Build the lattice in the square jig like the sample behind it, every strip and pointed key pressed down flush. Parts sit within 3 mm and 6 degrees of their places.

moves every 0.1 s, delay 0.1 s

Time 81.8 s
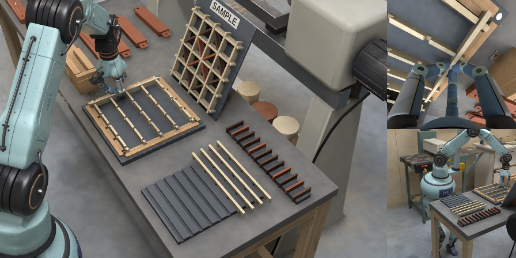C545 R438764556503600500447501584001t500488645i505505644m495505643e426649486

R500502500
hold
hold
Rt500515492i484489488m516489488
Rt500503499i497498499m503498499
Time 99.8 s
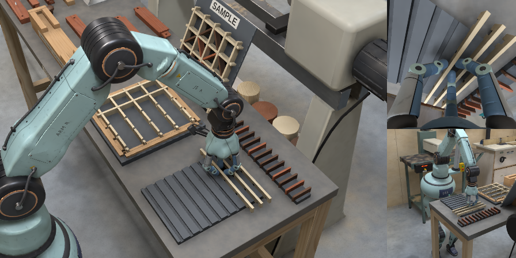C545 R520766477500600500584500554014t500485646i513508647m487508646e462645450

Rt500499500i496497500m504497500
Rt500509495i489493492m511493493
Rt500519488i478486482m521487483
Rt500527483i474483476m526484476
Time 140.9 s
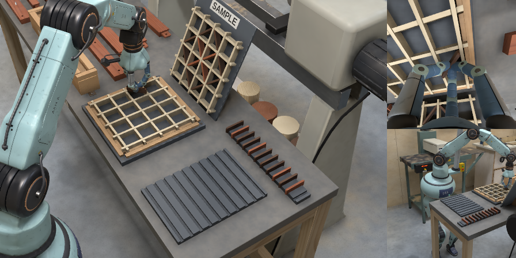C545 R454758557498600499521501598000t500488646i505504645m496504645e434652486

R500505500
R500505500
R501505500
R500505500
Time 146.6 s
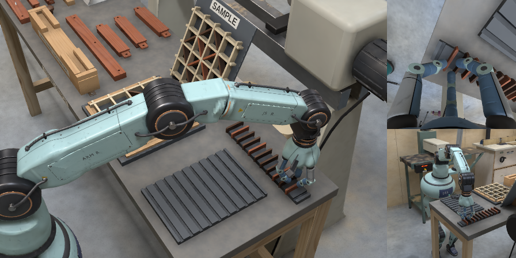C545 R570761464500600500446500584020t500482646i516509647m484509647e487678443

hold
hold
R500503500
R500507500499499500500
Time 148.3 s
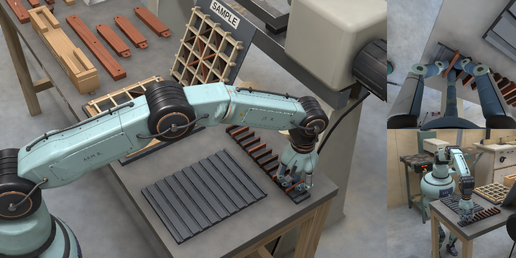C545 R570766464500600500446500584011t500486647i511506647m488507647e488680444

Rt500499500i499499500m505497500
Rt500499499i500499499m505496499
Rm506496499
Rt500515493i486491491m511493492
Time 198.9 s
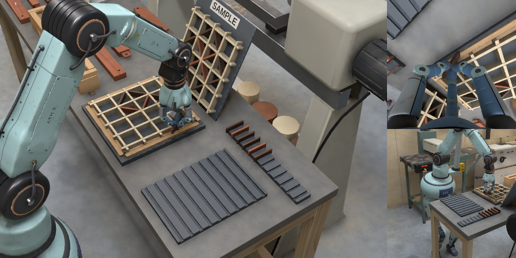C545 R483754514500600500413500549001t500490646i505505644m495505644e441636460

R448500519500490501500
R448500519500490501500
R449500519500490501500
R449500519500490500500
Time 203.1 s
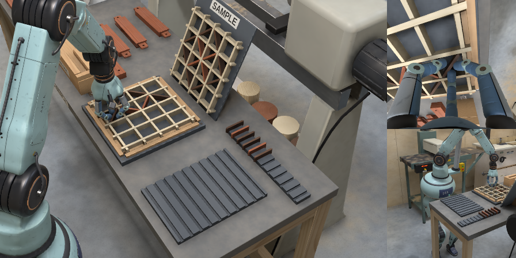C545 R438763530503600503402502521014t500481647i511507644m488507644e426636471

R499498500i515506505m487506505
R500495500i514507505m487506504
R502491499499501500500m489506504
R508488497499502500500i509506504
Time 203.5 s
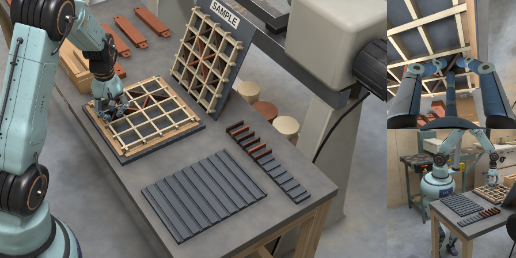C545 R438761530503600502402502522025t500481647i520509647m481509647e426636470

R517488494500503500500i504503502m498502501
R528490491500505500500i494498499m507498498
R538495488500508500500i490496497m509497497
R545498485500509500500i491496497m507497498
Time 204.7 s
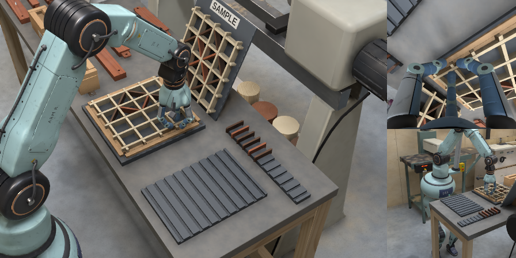C545 R491756513501600501417500555022t500481647i516509647m484510647e444638461

R549500483500510499500
R549500483500510500500
R550500484500510500500
R550501484500510500500
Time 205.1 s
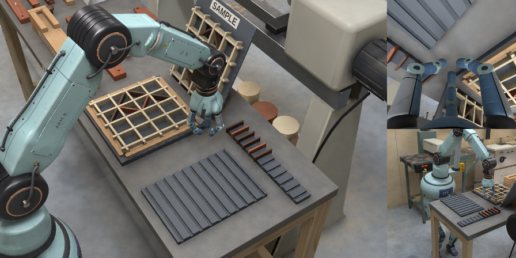C545 R512756506500600500426500567022t500481647i516509647m484510647e454644460

R550500484500510500500
R548501484500510499500
R548503484500510499500
R543505486500508500500
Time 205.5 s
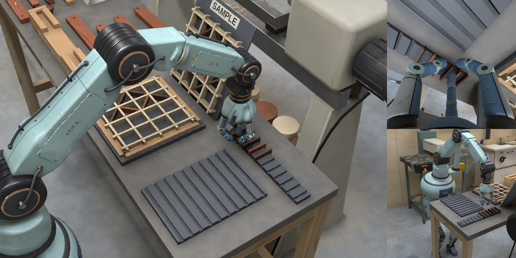C545 R534756499500600500437500578021t500481647i516509647m484510647e466654459

R536506488500507500500
R527507491500506499500
R518508494500504499500
R510507497
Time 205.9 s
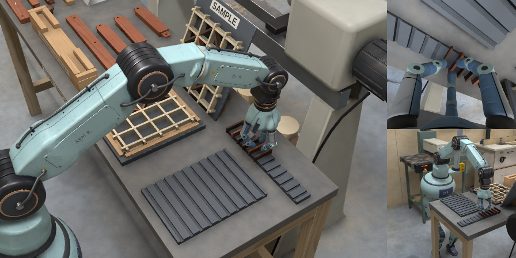C545 R549759494500600500445500584021t500481647i516509647m484510647e475665458

R504505499
R501503500
hold
hold
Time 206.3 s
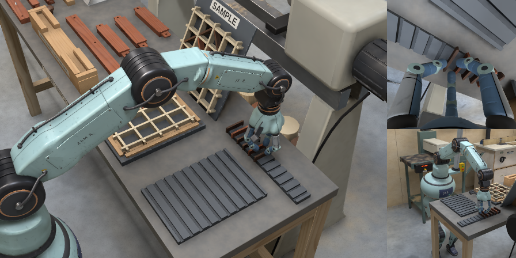C545 R551761493500600500446500584021t500481647i516509647m484510647e477668457

hold
R500503500
R500507500
R500509500499501500500
R499509500
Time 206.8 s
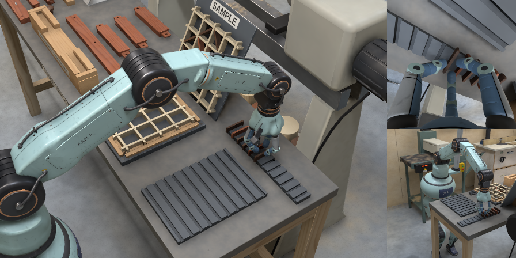C545 R551763493500600500446500584021t500481647i516509647m484510647e478670458

R500508500500500500500
R500505500
R500502500
hold
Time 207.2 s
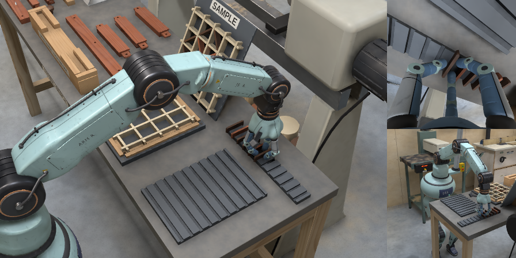C545 R550766493500600500446500584021t500481647i516509647m484510647e478671458

hold
Rt500505500i495497500m505497500
hold
Rt500505500i495497500m505497500
Rt500505500i495497500m505497500
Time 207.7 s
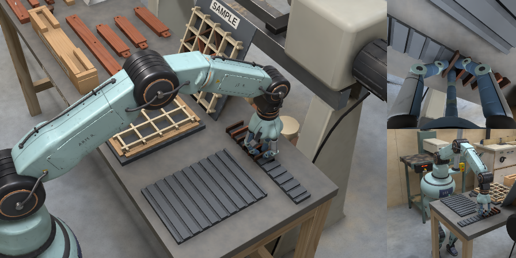C545 R550766493500600500446500584013t500486647i513507647m487507647e478670458

Rt500505500i495497500m505497500
Rt500499500i499500500m505497500
Rt500499499m506496499
Rt500508496i492495495m507495495
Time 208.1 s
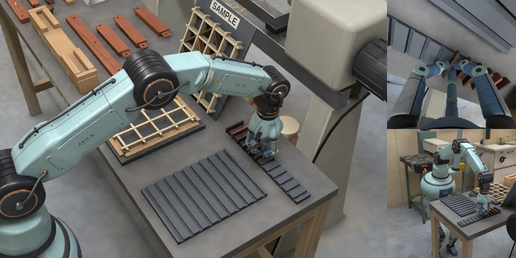C545 R550766493500600500446500584007t500486647i510507647m493505648e478670458

Rt500520490i480487486m517489486
Rt500528483i471482476m526483476
R500498500t500528482i470481473m529481472
R500494500
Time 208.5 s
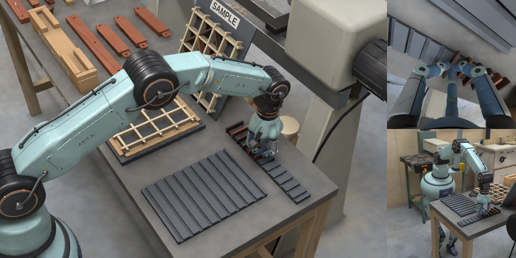C545 R550766493500600500446500584001t500489646i505505645m495505645e478670458

R500487500
R499482500
R495480501500499500500
R489481502500497500500
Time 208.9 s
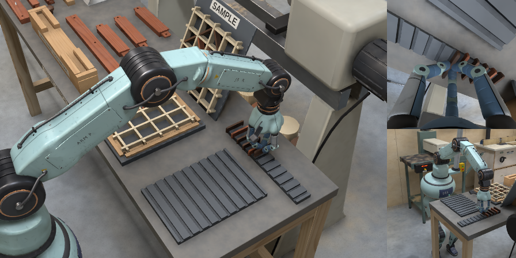C545 R550760493500600500446500584001t500489646i505505645m495505645e477668458

R479485504500494500500
R467492508500491501500
R458496512500489501500
R452499517500487500500
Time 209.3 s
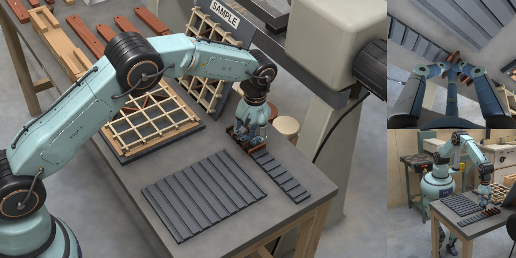C545 R539754496500600500437500578001t500489646i505505645m495505645e470658457

R450500522500486500500
R451500526500486501500
R453500529500485501500
R455500531500485501500
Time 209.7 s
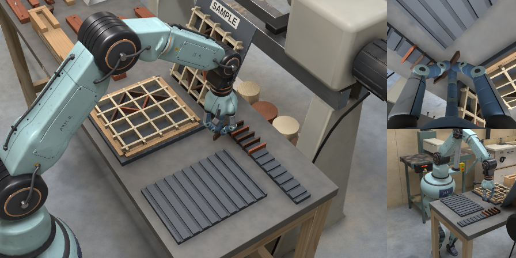C545 R517754506500600500422500563001t500489646i505505645m495505645e459648460

R457500534500486501500
R458500536500486500500
R460500538500486500500
R462500539500486501500
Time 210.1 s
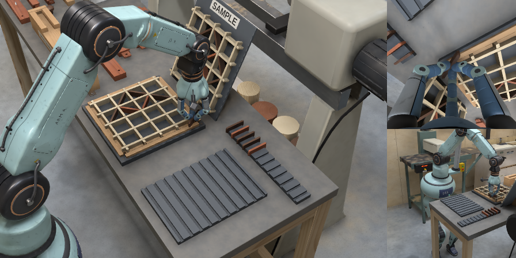C545 R498754521501600500410501544001t500489646i505505645m495505645e450645465

R466501537501487501500
R471502533501489501500
R478503527500491500500
R485505519500493500500
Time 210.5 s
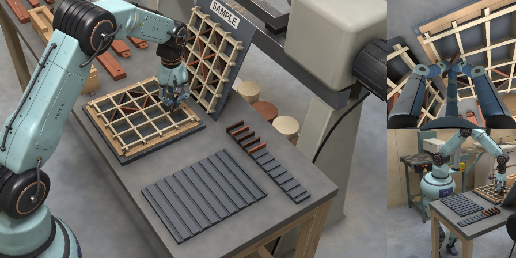C545 R484755536500600500404500527001t500489646i505505645m495505645e445646473

R491506512501496501500
R496505505
R499505501
R500504500
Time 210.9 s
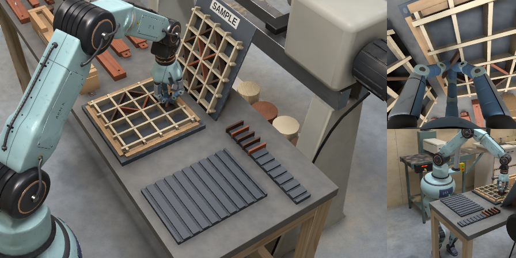C545 R480757541500600500402500522001t500489646i505505645m495505645e444649476

R500502500
R500501500
hold
hold
hold
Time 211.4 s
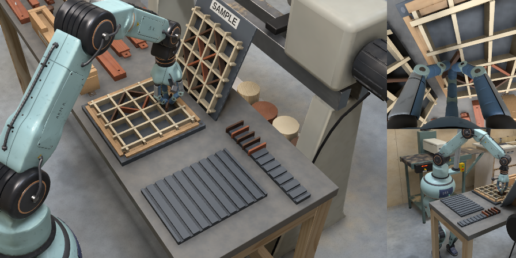C545 R480758541499600500402499522001t500489646i505505645m495505645e444649477

R500500500499499499500
R500501500499499498500
R500502501499499498500
R500503500
R500505500
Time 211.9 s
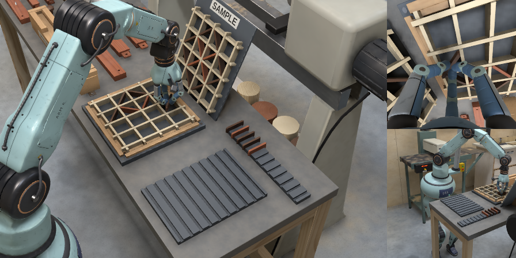C545 R480759541502600499402502521001t500489646i505505645m495505645e444649477

R500505500
R500505500
R500506500
R500506500
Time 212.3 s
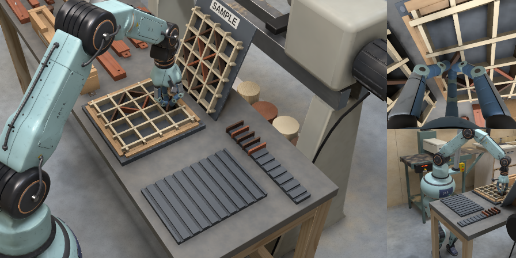C545 R480761541502600499402502520001t500489646i505505645m495505645e444650478

R500505500
R500505500
R500504500
R500503500
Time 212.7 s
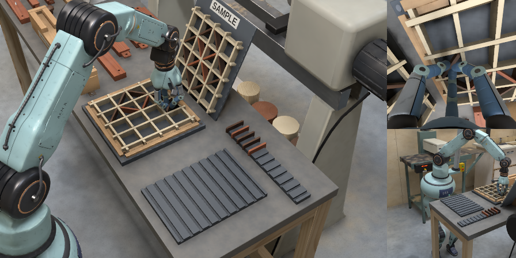C545 R480763541502600499402502520001t500489646i505505645m495505645e444651479

hold
hold
hold
Rt500521488i477485482m523485481
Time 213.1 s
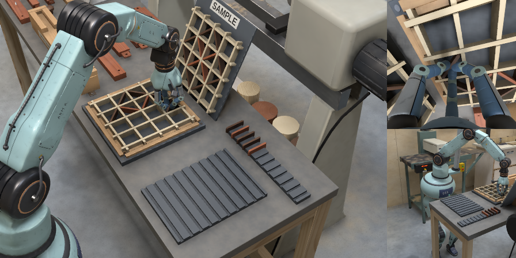C545 R480764541502600499402502520000t500489646i505505645m495505645e445652479

Rt500507497i492495495m508494495
Rt500499500i501500500m499500500
Rt500497500i502502500m497502500
Rt500496499i504503500m496503500
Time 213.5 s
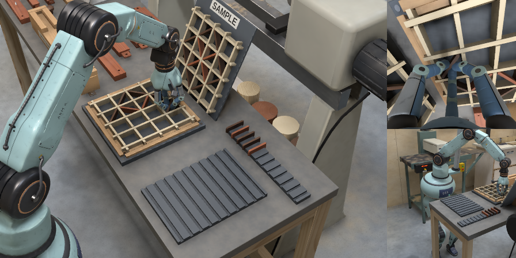C545 R480763541502600499402502520003t500487647i506506646m494505646e445652479

Rt500494499i508504500m491505500
Ri510504501m488505501
Rt500498500i511504502m487505502
Ri512504504m486505504
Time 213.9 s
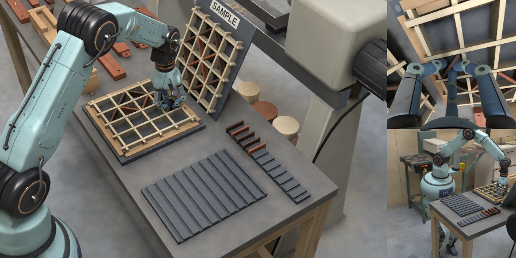C545 R480763541502600499402502520012t500481646i509507643m491507643e445652479

R499502500i512505505m486506505
R499501500i512505505m486506505
R499499500i512506505m486507506
R499497500i512506504
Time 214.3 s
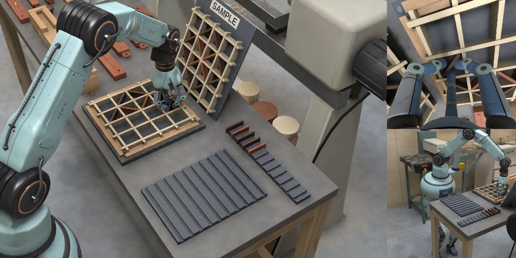C545 R481762541502600499402502520019t500481646i515508645m485508645e444651478

R500493499500501500500i511506504m488507505
R501490497500502500500
R507488490500504500500m493505503
R514489482500506500500i499500500m502500500
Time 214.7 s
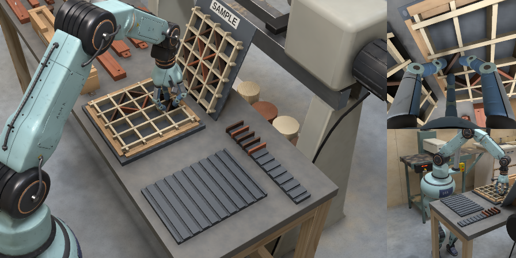C545 R482758539502600499403502524034t500481646i525513649m474514650e444649476

R522492475500509500500i493497498m508496498
R529496469500512500500i492496497m509496497
R533499466500513500500i494497498m507497498
R536500465500514500500
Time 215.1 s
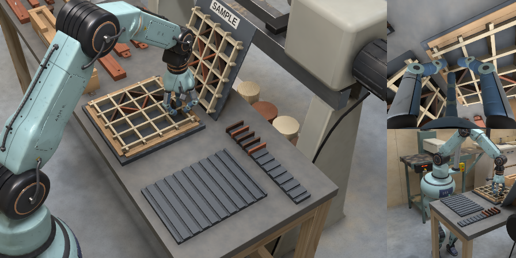C545 R494756526501600500408502540023t500481646i518510647m482510647e448646469

R537500467500514500500
R538500469500514500500i499500500
R540500471500514500500
R543500473500514500500
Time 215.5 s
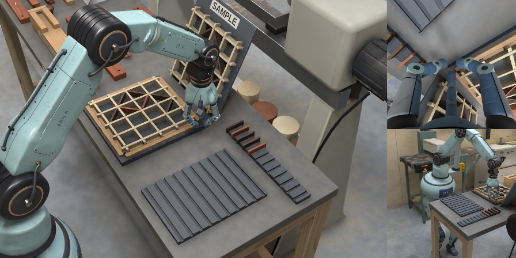C545 R509756514501600500417501556021t500481646i516509647m484510647e454646465

R544500475500514500500
R545500478500514500500
R545502482500514500500
R544504486500513500500
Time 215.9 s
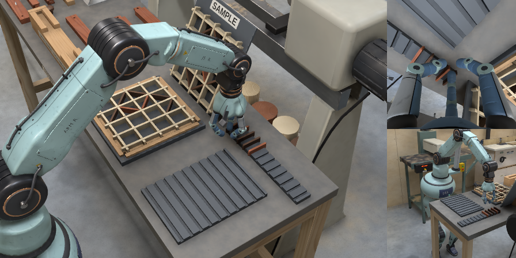C545 R528756503500600500431500573021t500481646i516509647m484509647e463652461

R538506491500511500500
R532507494500509499500
R522508496500506499500
R513507498500504499500
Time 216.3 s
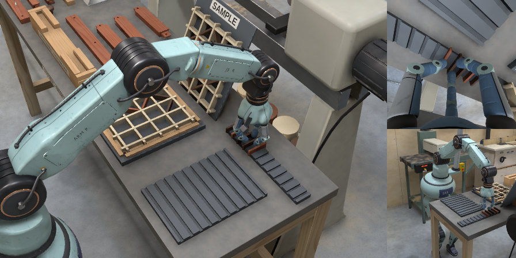C545 R544759500500600500443500582021t500481646i516509647m484509647e473664460

R507506499
R503504500500501500500
hold
hold
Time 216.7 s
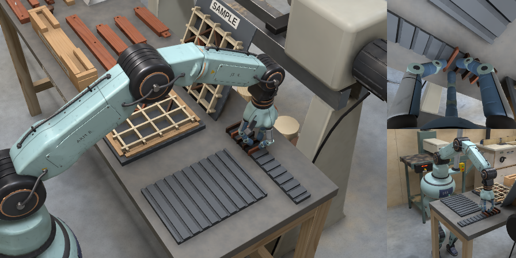C545 R547761499500600500446500584021t500481646i516509647m484510647e476668460

hold
R499504500
R499507500
R500509500
R500510500
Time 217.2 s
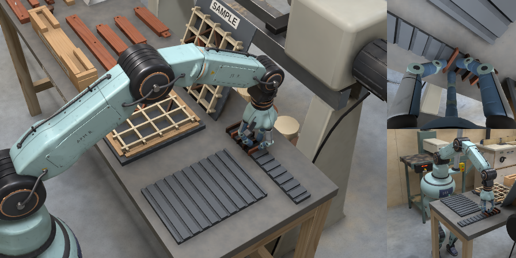C545 R547762499500600500446500584021t500481646i516509647m484510647e476668460

R500508500
R500506500
hold
hold
